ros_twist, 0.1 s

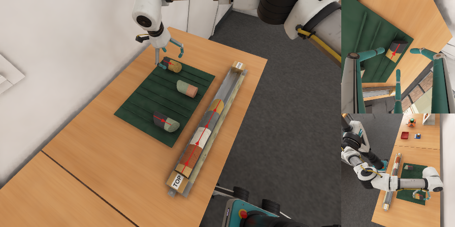R 694 -511 76, -6 -43 -90, -13 -89 43, 85, tips 0 -52 200, 41 24 200, -41 24 200. Base. Camera 445 49 584, 21 -46 -86, -92 -39 -1

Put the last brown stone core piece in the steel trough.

twist: {linear: {x: -0.007, y: -0.044, z: -0.091}, angular: {x: 0.00, y: 0.00, z: 0.00}}
gripper: {position: 0.084}
thumb: {thumb_x: 0.000, thumb_y: 0.000, thumb_z: 0.000}
index: {index_x: 0.000, index_y: 0.000, index_z: 0.000}
middle: {middle_x: 0.000, middle_y: 0.000, middle_z: 0.000}
cmd_vel: {linear: {x: 0.000, y: 0.000}, angular: {z: 0.00}}
